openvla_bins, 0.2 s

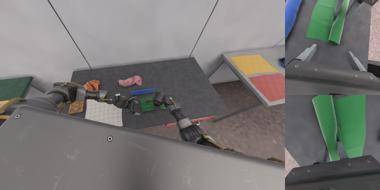R 114 109 855, -1 41 91, -14 -90 41, 31. L -42 116 832, 56 32 76, 18 85 -49, 100. Base. Head 12 60. Camera 1622, 0 -50 -87

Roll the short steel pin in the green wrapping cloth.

128 126 129 104 130 127 59 128 128 128 128 128 128 231 128 128 128 128 128
